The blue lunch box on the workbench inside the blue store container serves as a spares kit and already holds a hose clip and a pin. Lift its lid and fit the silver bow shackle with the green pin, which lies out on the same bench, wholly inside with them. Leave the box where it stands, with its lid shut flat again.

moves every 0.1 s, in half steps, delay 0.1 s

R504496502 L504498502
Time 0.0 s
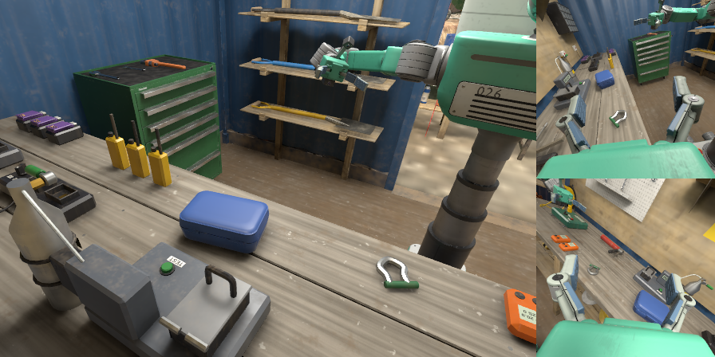C533 R546554454507507401403476491116e578565584 L622568356422507562562500579116e737520333

B500498500
B501492500
R502498501 L502496501 B502484500
B502475500
B503467500
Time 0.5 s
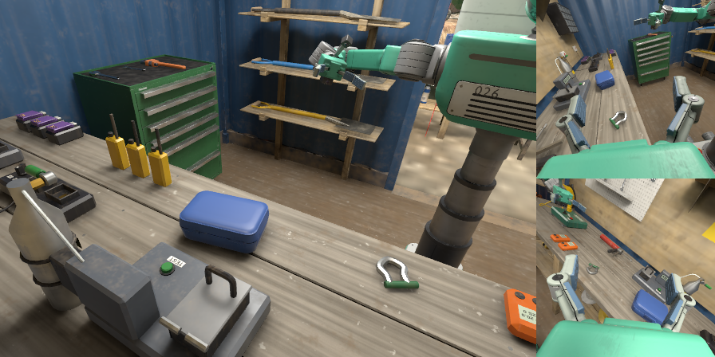C533 R544554455507507401403475491116e576565585 L620568357422506562562500579116e734520334

B504460500
B504454500
B504448500
B505443500
B506439500
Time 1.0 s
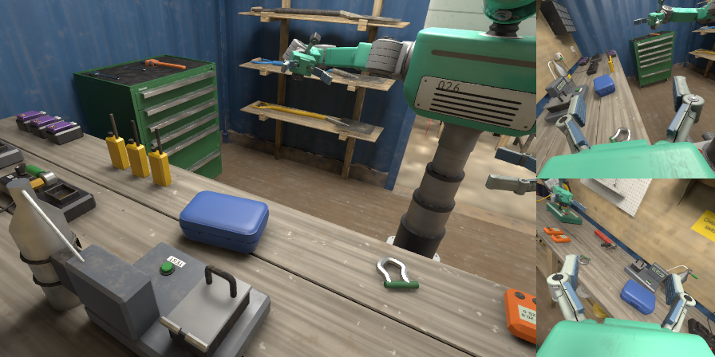C533 R521554468507507401403476491116e556566596 L597568371422507562562500579116e713519346

B506436500
B506433500
B507431499
B507430499
B507430500
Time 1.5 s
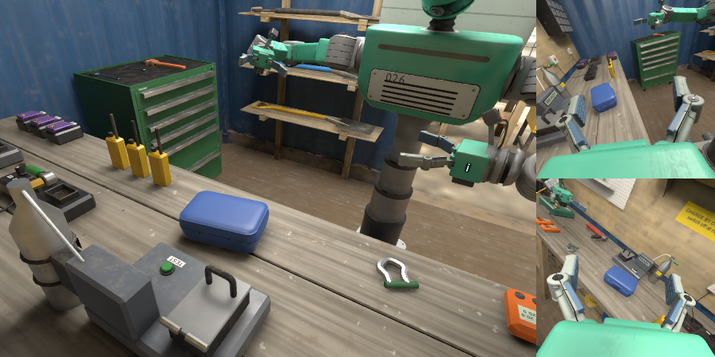C533 R489554487507507400403476492116e525565614 L565568388422507562562500578116e682520363

B506431500
B506433500
B506436500
B506439500
B505444500
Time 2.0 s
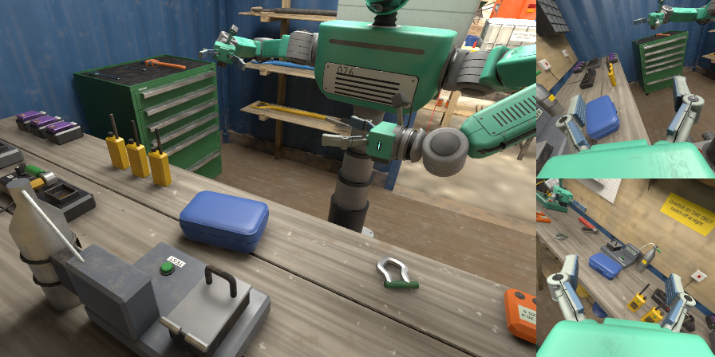C533 R457554505507507400403476492116e492565632 L532568407422507562562500578116e650520381

B505450500
B504456500
B503463500
B503470500
B502478500
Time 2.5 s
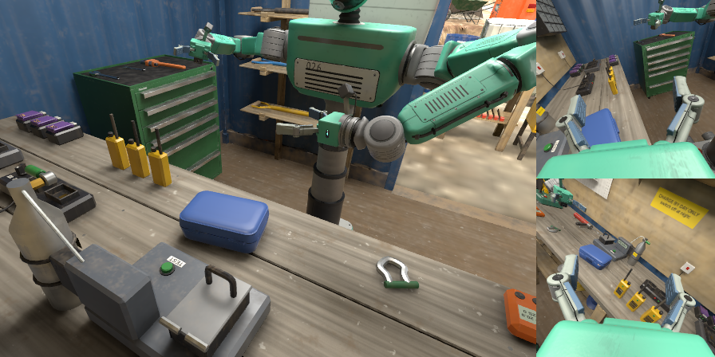C533 R435555517507507400403476491116e469565646 L511568419422507562562500578116e628520395

B501486500
B501493500
hold
hold
hold
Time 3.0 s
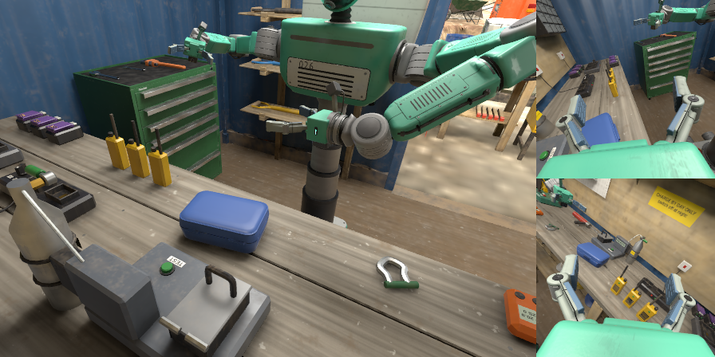C533 R431554519507507401403476491116e462564649 L507568421422507562562500578116e622520398

hold
hold
hold
hold
hold
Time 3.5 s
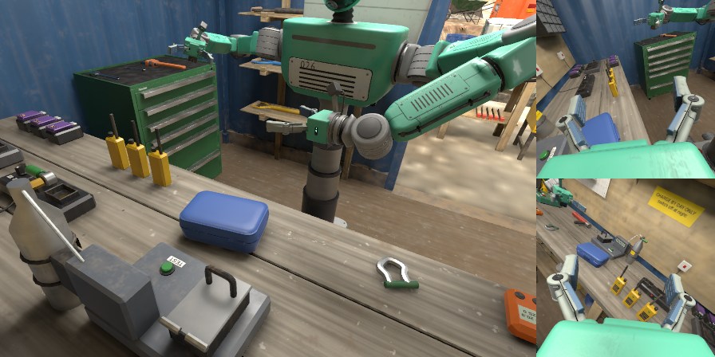C533 R431554520507507400403476492116e463565649 L507568422422507562562500578116e621520398

hold
R488512482503500499500 L507514494498494495489
R474532459506502496500 L511532485497488488472
R481548433509504495500 L512548477494482482500
R498558419509504493500 L515558474492478479460
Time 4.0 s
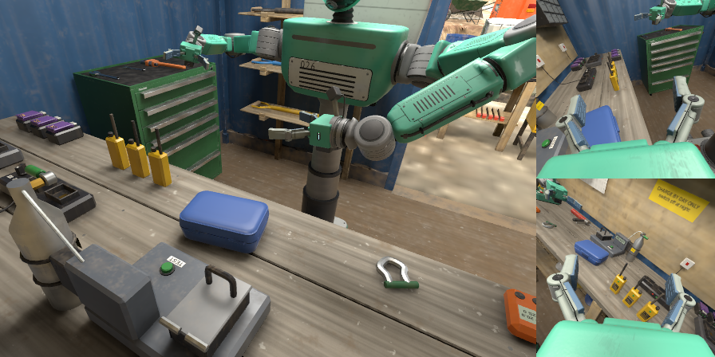C533 R427559514506510401403478492116e457563646 L507573419419513557557498582116e622520398

R511550429509502495500 L518562473492476477460
R515536445508502497500 L518562473492476477460
R516530452505502498500 L518562473491474476478
R515530454505502498500 L518560473492476477474
R515528459505502498500 L517556475493478480500
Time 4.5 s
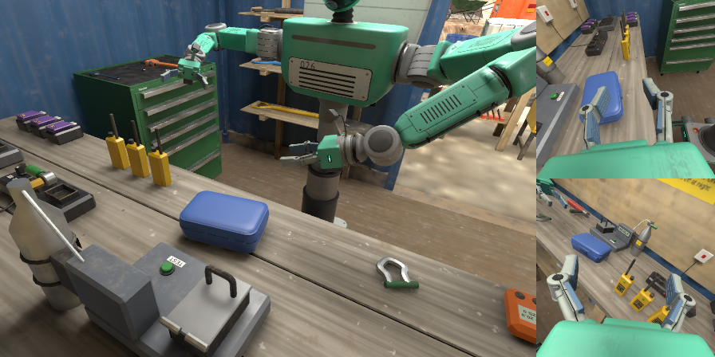C533 R429572496505516401402483492116e438553634 L511591412413535535536494593048e626521398

R518526462505502498500 L514552478493480480500
R519522465503502497500 L514550478493480480482
R522524464504502495500 L513548480493480482500
R523526462506502496500 L512548481491478481478
R525528461505502498500 L512548481492476479500
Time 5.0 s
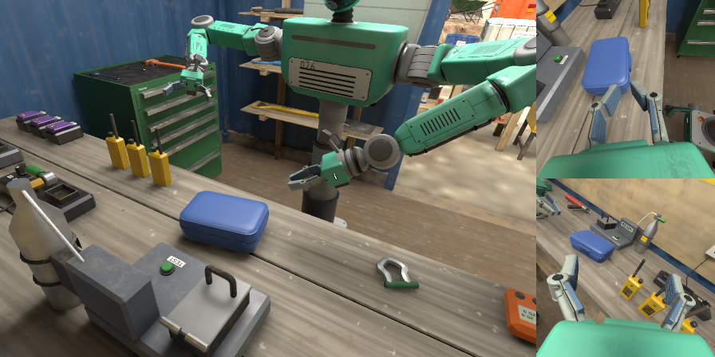C533 R433579485505520402401486493116e426546621 L514606406416552516516495599013e629527396

R527528462505502498500 L510552481494478478500
R529526462505502498500 L501562483494482482500
R534530460506502496500 L490566487495486487500
R550538450509502495500 L487560494497490492500
R562544442511502494500 L487544499497494497500
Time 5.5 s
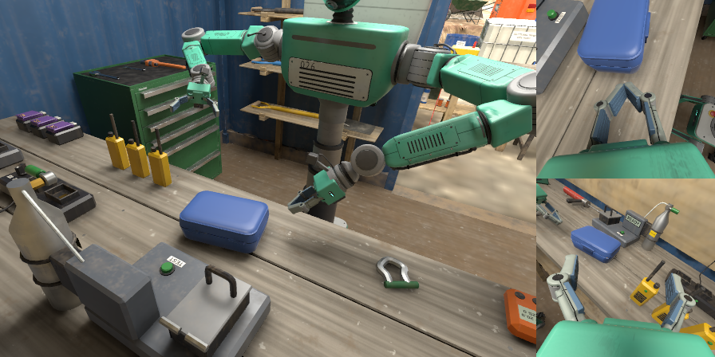C533 R441588474503525403401490494116e418557608 L514622401425566500499499600000e630545394

R563546440511504494500 L494524499
R557546437511504494500 L497508501500500500500
R547550431509502493500
R537554424509502493500 L502498501
R533556423511504494500
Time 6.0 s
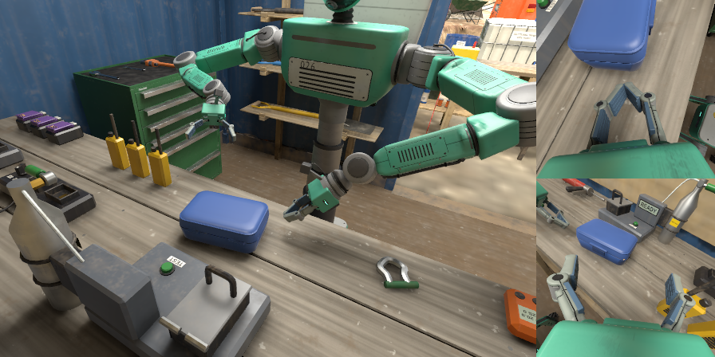C533 R455602455503534406400497496116e413577583 L512628401426567498497500600000e627552393

R533556423511504494500
R533558423512504492500
R529560427512504492500
R521564440511504494500
R513564454509504495500
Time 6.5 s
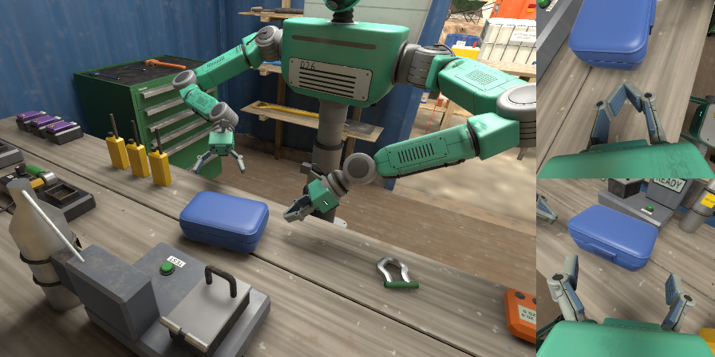C533 R463619434503544410400504499116e418590557 L512628401426567498497500600000e627552393

R504556469506502496500
R502544481503500497500
R501526492
R500512500
hold
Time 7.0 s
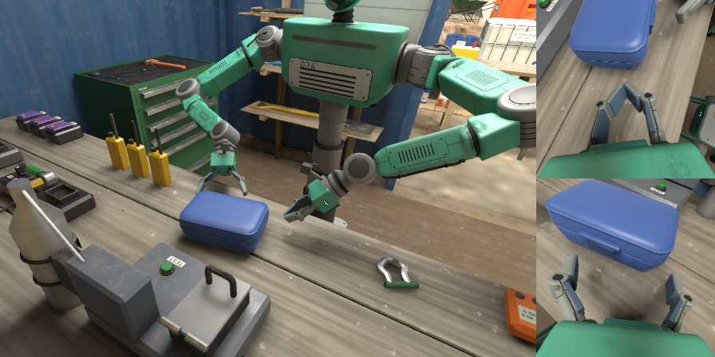C533 R465632427503548412400506500116e422596549 L512628401426567498497500600000e627552393

hold
hold
R500496500
hold
L500496504
L500494504
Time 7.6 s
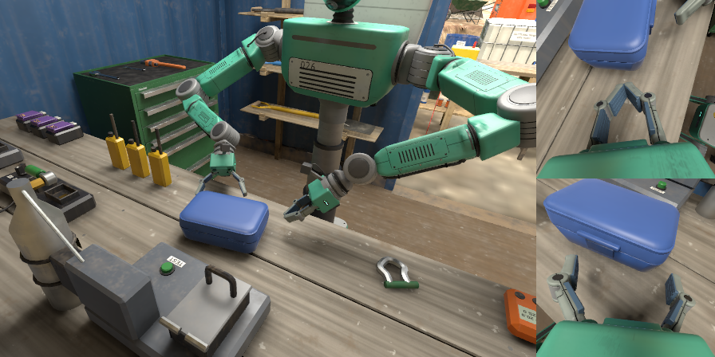C533 R464632427503548412400506500116e423596549 L512628401426567498497500600000e627552393

hold
hold
R500504489500502500500 L484510506
R499510476 L468522508
R498514469501502498500 L462528508500502500500
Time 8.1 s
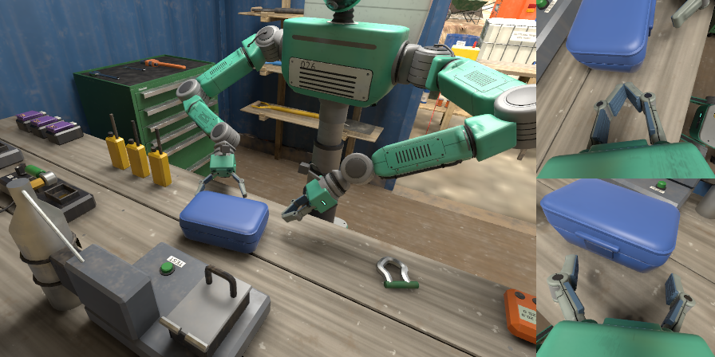C533 R465633425502548412400506501116e423597548 L510629402426567498498500600000e626552393

R498512469 L465524507
R505506474500502500500 L472514510
R511500479 L478504510
R517496486498500499500 L482498512
R520496493499500497500 L482496512
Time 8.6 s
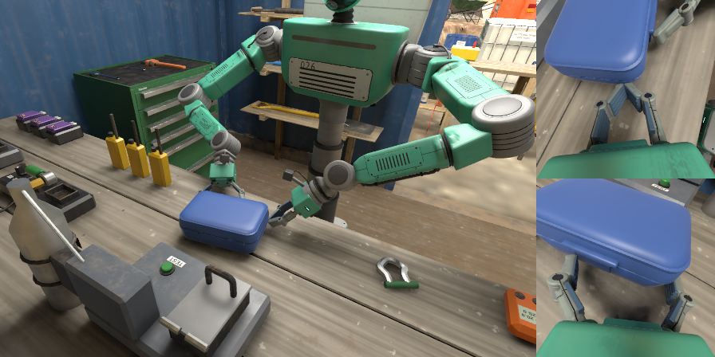C533 R465636417501549413400507503116e426598540 L502634403426567499498500600000e616558393

R525492498496498489500 L484498513
R525490498494496484500
R525488498493494480500 L486500513
R525486498494494478500 L484500513
R525486498494494478500 L484502513
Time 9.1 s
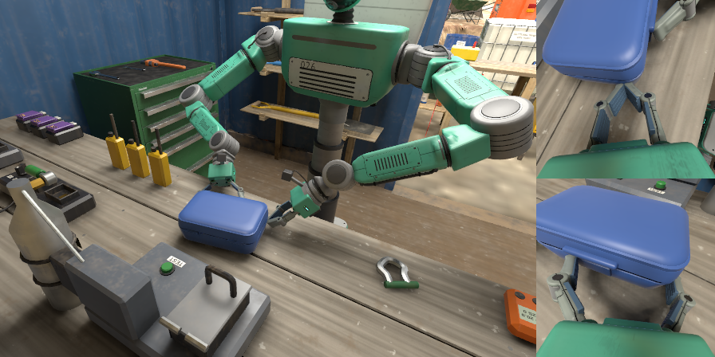C533 R465634417504545411401516504116e427600541 L501635403426567498497500600000e616559393

R525488498493494480500
R525488498494494484500
R524490499495494487500
hold
hold
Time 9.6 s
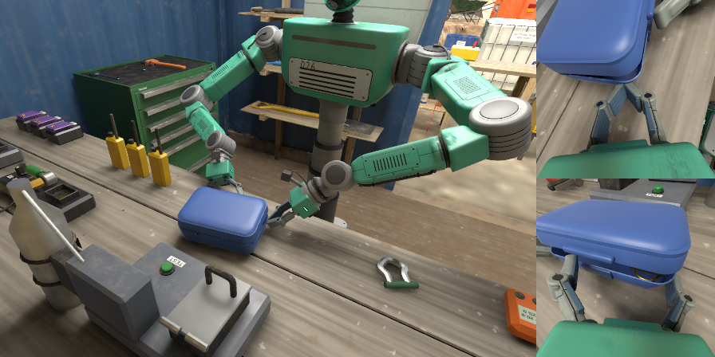C533 R465632417509541409404528504116e427601544 L501635403426567498497500600000e616559393

hold
R507490499502496496500 L499496506
R493480501505498498500 L512492503500504500510
R481456498513502506500 L534486493500502500508
R477436499522508514500e472432464 L554482482500502500519
R481422494527510518500 L568478473501502498500
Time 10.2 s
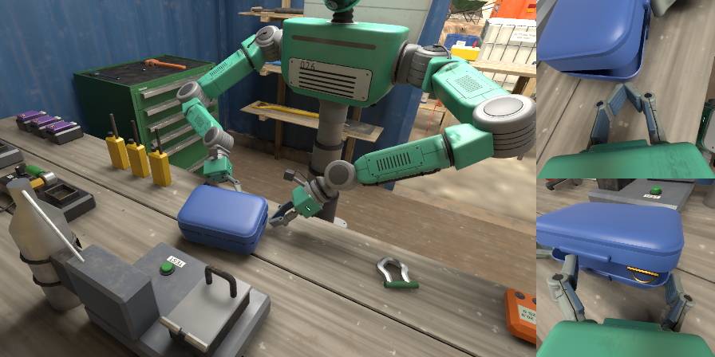C533 R463628417508545411404527506116e424595542 L504634403426567499498500600000e619557393

R484418487528510521500 L573472466500504496532
R482418471526508520500 L576472465500504496500
R480420455525506517500 L573474466500504496530
R478428440522502514500 L572474468
R477438431517500512500e530444426 L572474468500502496514
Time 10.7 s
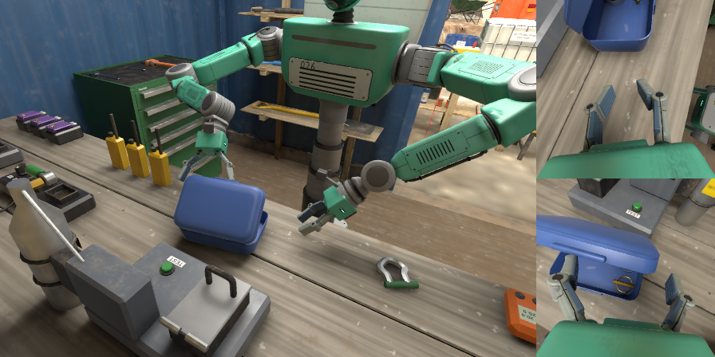C533 R458610411493564423402509517116e421574525 L521628395427569500501500600036e630539394

R475456431510498507500e535466434 L575478467500502496500
R476472433e535484448 L574480464500504496513
R482486460e522492468 L576484465501504494500
L574488464499504493511
R498498506497500501500 L575496467
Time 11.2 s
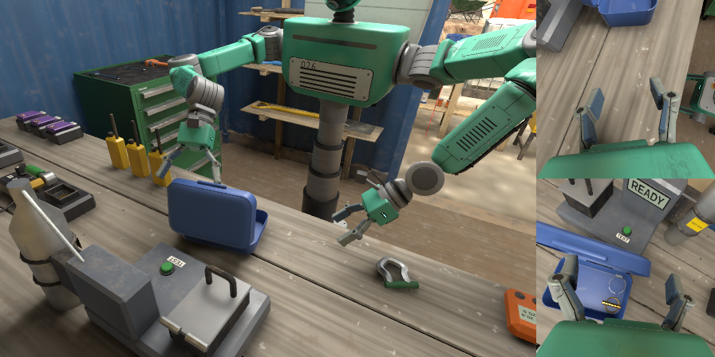C533 R452597392488572431401500517116e429564510 L544623384430571503504500600071e631517400

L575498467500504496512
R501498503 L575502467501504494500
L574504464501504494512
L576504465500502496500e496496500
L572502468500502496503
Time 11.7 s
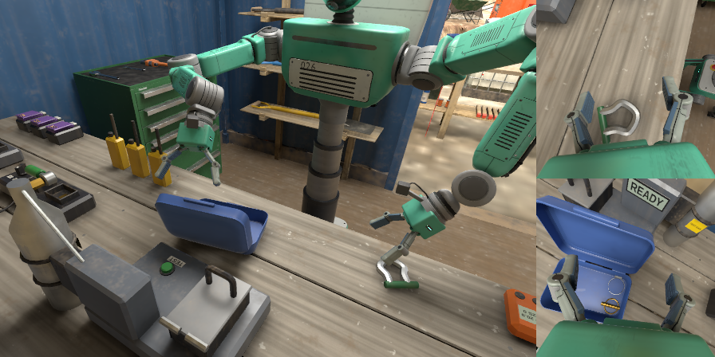C533 R451598392488571430401500517116e428564510 L564623374433574505507500600105e632510403

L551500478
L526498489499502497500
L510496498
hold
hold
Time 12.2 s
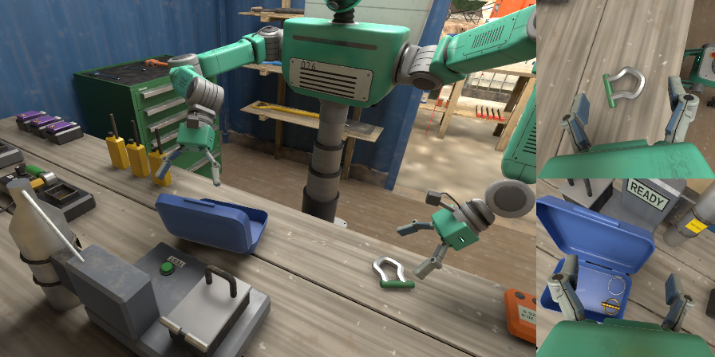C533 R451598392488571430401500517116e428564510 L576624368435575506509500600108e633510403

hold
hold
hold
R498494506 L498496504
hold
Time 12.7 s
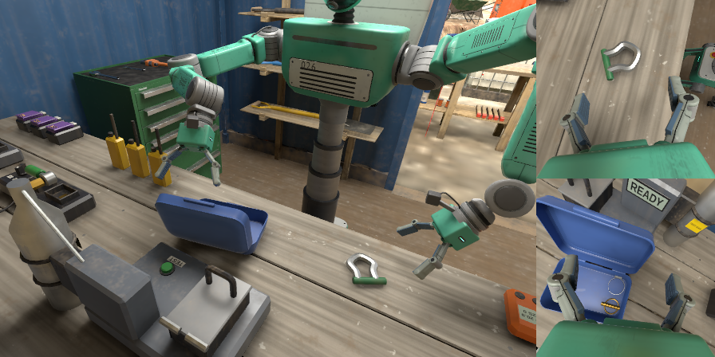C533 R451598392488571430401500517116e428564510 L576624368435576506509500600108e633510403

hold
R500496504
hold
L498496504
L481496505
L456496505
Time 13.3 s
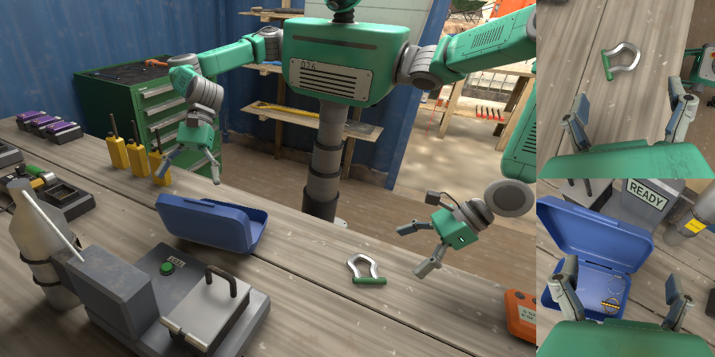C533 R451597393488571430401500517116e428564511 L576624368435576506509500600108e633510403

L432496506500498500500
L417496506
L432494506
L458496506
L485496504
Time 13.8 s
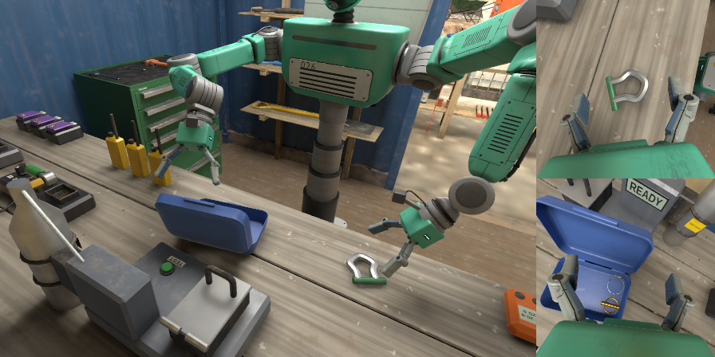C533 R451597393488571430401500517116e428564511 L558624369435576505508499600108e623511402

L497496503
hold
hold
L501496503
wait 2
L501496503
hold
L501496503
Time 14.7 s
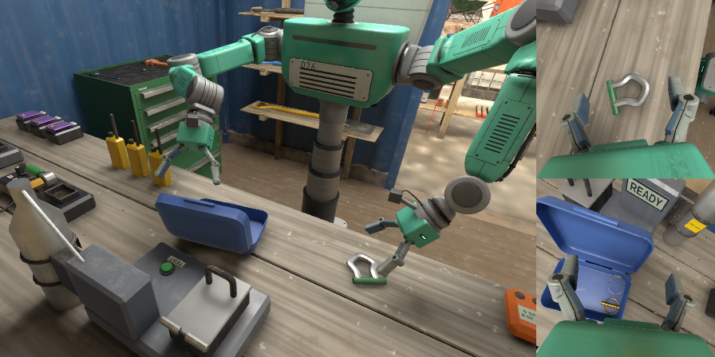C533 R451597393488571430401500517116e428564511 L557624369435575505508500600108e622511402

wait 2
R495494528500490500500 L488532503497498501500
R487490555500482500500 L474564504
R478488577500474500500 L475562507500498500500
R474486591498468499500 L484538506500498500460
R464488595499466497500e454500593 L493516506498500499460
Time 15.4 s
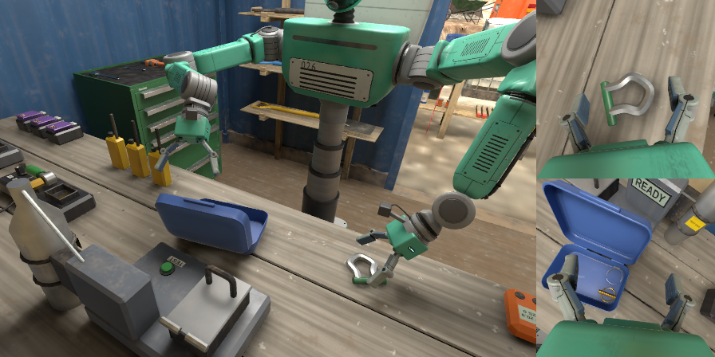C533 R449596402496571430400499505116e421563521 L554635369434575504507500600108e621520398

R455492590501464498500e464504589 L498502504498500499460
R445498579500464500500
R438500569500464500500 L500496500500500500460
R446502555500472500500 L501496503500500500490
R461498540500480500500 L501496503500500500490
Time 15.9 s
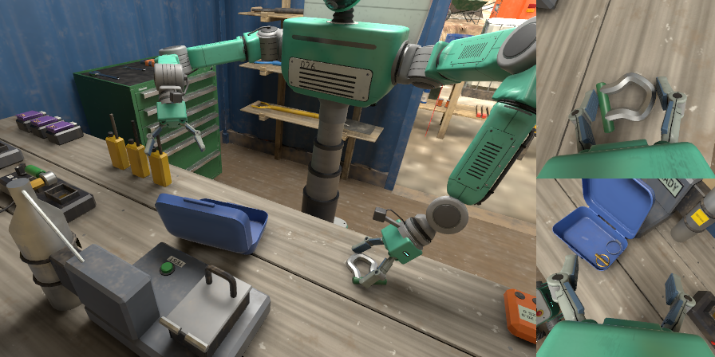C533 R436595424519571432404500473116e411563545 L553637369435576504507501600085e621523397

R482498523 L501496503500500500490
R496498509500496500500
hold
hold
hold
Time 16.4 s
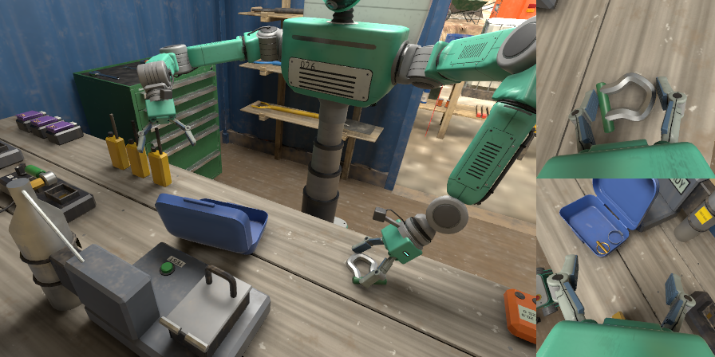C533 R431596430525570434407500464116e410563550 L553637369435576504507501600085e621523397

hold
hold
hold
R502496501
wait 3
L492474503500490500500
L482452507499480502500
L470434513499472502500
L462428518500466500500
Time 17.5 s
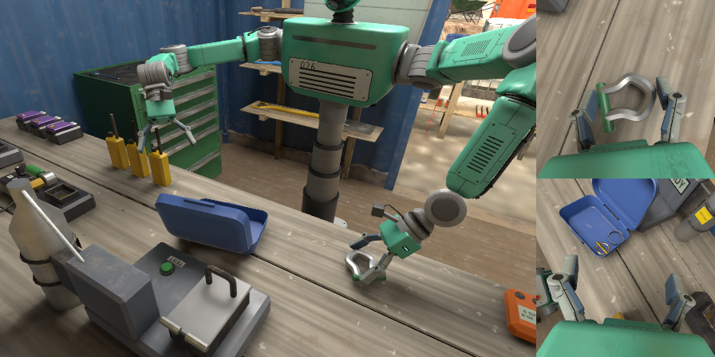C533 R431596429525571434407500464116e410563550 L551633369434576499499501600085e624520398

L447442523502466501500
L438462528502468501500e558574488
L431478529500466500500e528598479
L420486529499462502500e475586476
L410490531499462502500
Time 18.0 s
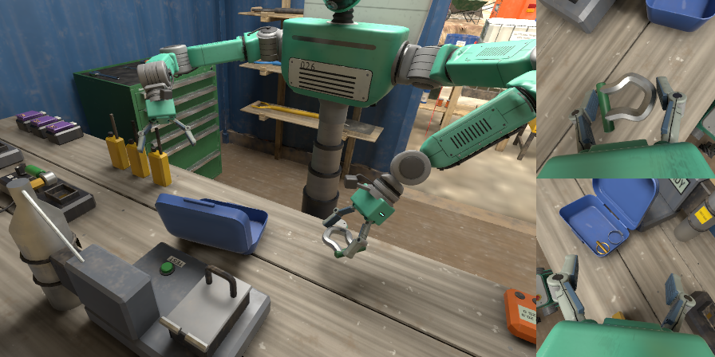C533 R431596429525571434407500464116e410563550 L536621375439576479468500595085e637530397

L405494538499464502500
L405496540497464501500
L407496541497462501500
L407496539500464500500
L410496538500464500500
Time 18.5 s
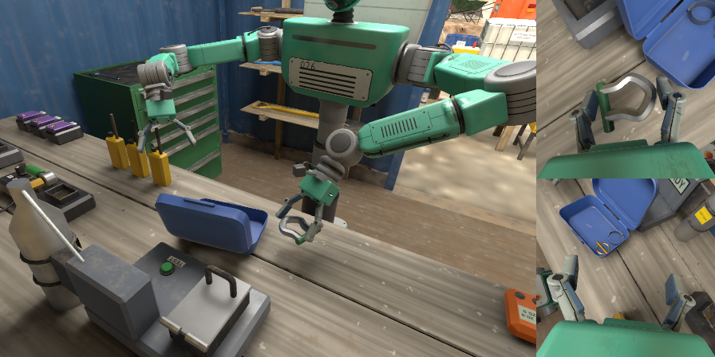C533 R431596429525571434407500464116e410563550 L513620383448576460439501579085e613541393

L410496538499464502500
L410496538499464502500
L411496536500462500500
L413496535500464500500
L436494527498474499500
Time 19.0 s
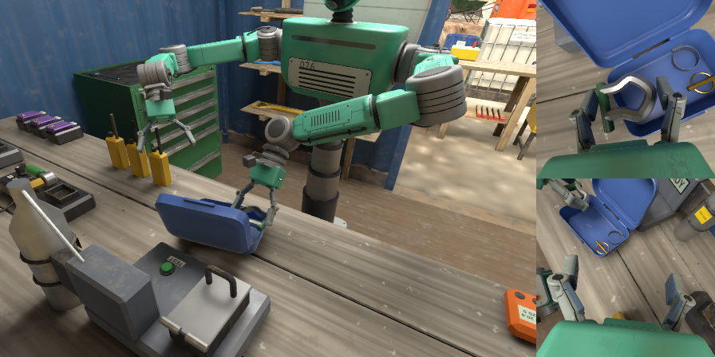C533 R430596430525570434407500464116e410563550 L485621393468576443413500550085e578546402

L467494516497484501500
L489494506499494502500
hold
hold
hold
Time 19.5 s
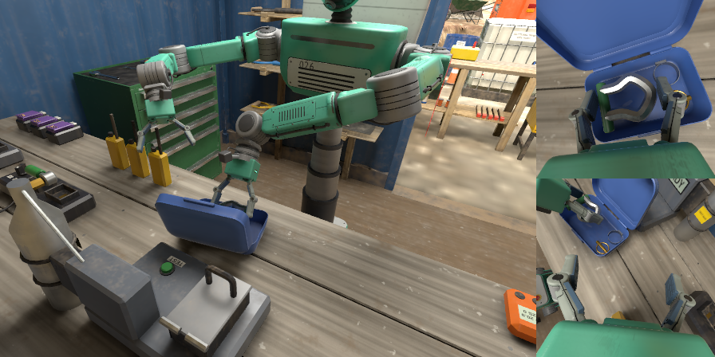C533 R430596430526570434407500464116e410563550 L475621397476575439407501537085e565548409

L504494502
hold
hold
L504494500
hold
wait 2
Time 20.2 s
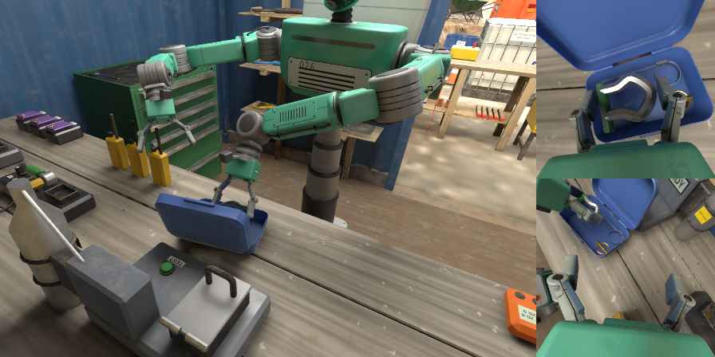C533 R430596430526570434407500464116e410563550 L475621397476575439407501538085e565548409

L504524502500498500500
L504550502
L502558501499500502500
L502546501501500503500
L504534502
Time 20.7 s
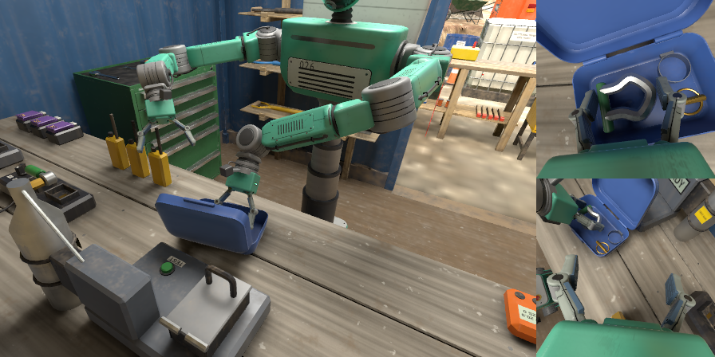C533 R430596430525570434407500464116e410563550 L475631397476575439407500537085e564554410

L504526502500500500510
L504512500
hold
hold
hold
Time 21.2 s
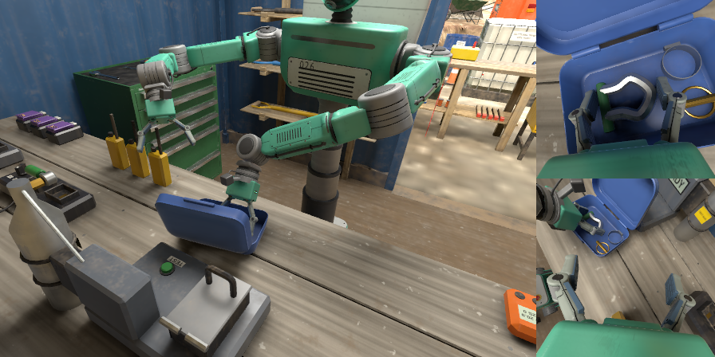C533 R430596430525570434407500464116e410563550 L475636396476575439407500537085e563558411

hold
hold
hold
L502484501
L502466501
L502440501
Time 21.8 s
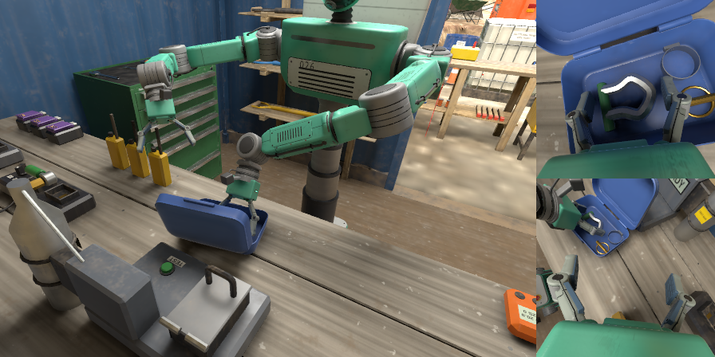C533 R430596430526570434407500464116e410563550 L475634397476576439407500537095e563557411

L503422499500502500500
L502418494504506502503
L502424490508512501506
L500432485511520500500
L498438484513526499508
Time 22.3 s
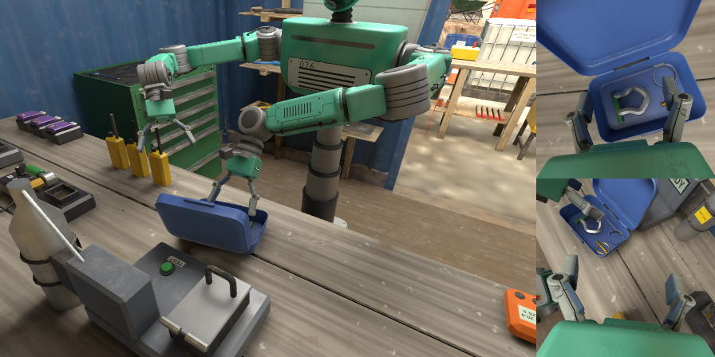C533 R430596430526570434407500464116e410563550 L475615395472578444410498543101e568546407

L497442481515528500500
L497442481515530500505
L498440480515530500500
L500442480515528500504
L500442480515528500500
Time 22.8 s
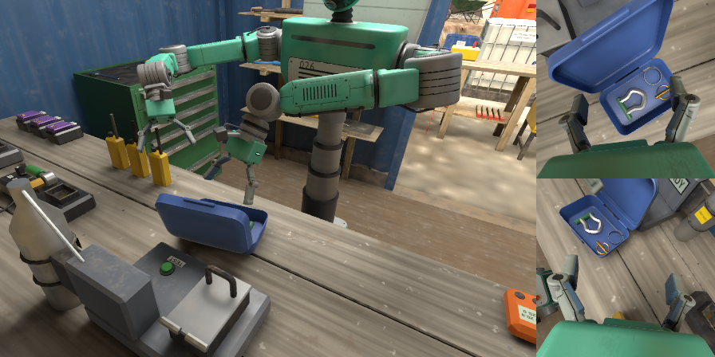C533 R430596430526570434407500464116e410563550 L474600390460584464424491565114e579538402

L499444482515528500500
L501460487511520500500
L501478494504510500500
L503490499502504501500
hold
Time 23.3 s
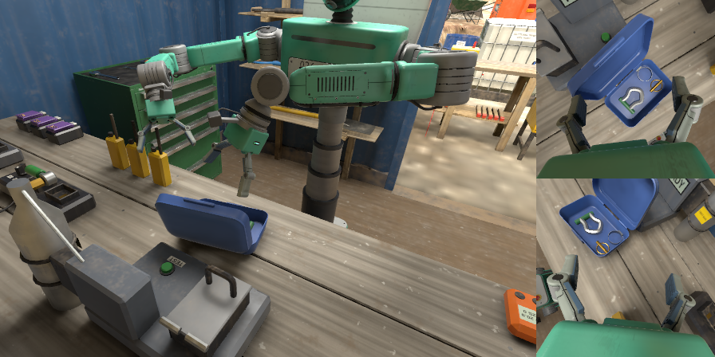C533 R430596430525570434407500464116e410563550 L473590386455587480437485576115e583537401

L504498502500500500500
hold
L501496494
L491494459
L481494429
L474508428
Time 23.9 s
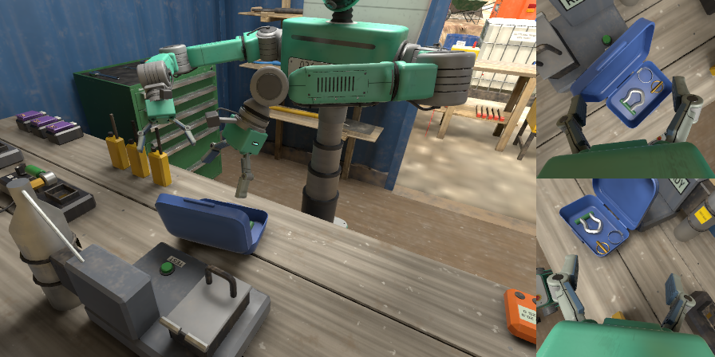C533 R430596430525570434407500464116e410563550 L472590382455587480437484576115e581537401

L472528444
L468552467
L468566482
L476554490
L489530495496500500500
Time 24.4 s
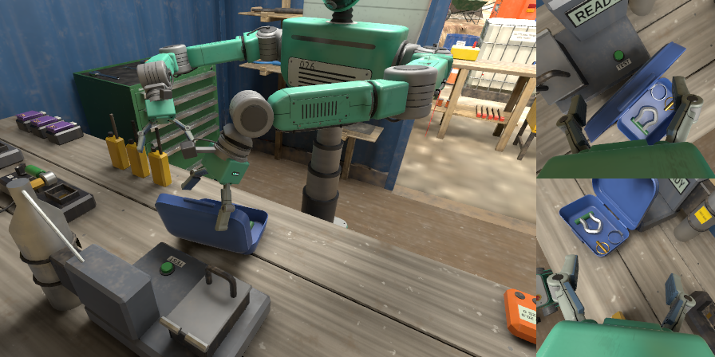C533 R430596430525570434407500464116e410563550 L463600369455587481437484576115e568547407

L501506509488500502500
L509492524481498505500
L514482532471498507500e530480480
L518484538466498507500e526472485
L519490543466496503500e506474496
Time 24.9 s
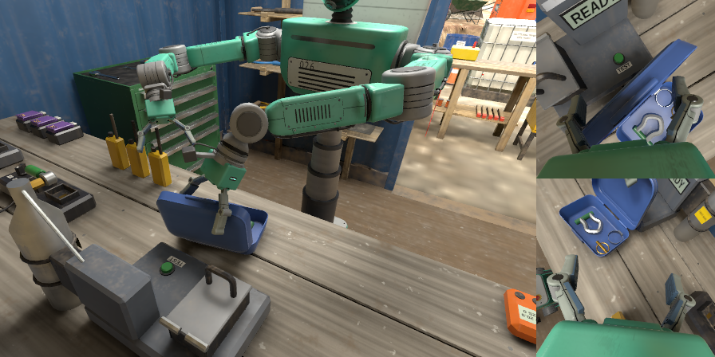C533 R430596430526570434407500464116e410563550 L462603372453583469437494577115e571546405

L517498546466492498500
L519504556465488496500
L524508567466488494500
L527516575472488495500
L527526579477488497500
